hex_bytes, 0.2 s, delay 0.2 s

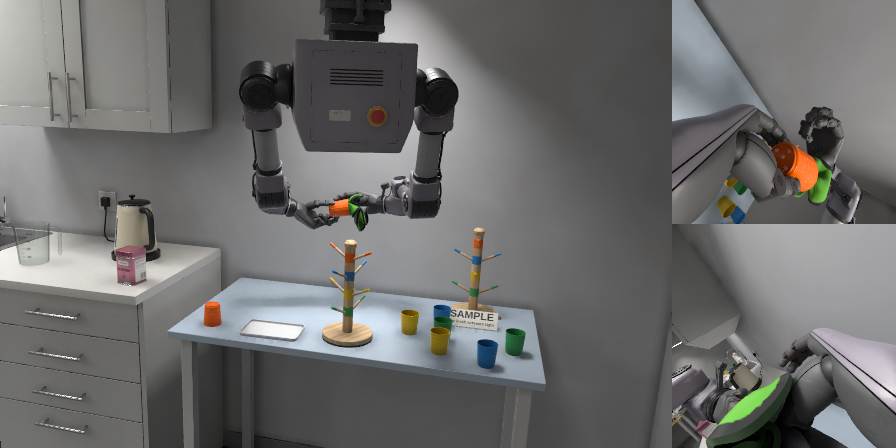R 27 400 2087, -95 25 -21, -25 -16 95, 57, tips 16 10 124, 24 82 125, 5 82 125, -11 40 66, -27 38 60. L 5 411 2050, 96 -25 -15, -29 -79 -53, 42, tips 13 -16 124, 23 -73 125, 5 -74 125, -12 -43 56, -28 -40 51. Base. Camera 1568, 1 22 98, 100 -3 0

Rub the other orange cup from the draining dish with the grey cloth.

8CA7F07FB7F86933D89348008008008008008008008008008008008008008008008027F98017F6830668B5E800800800800800800800800800800800800800800800800800800
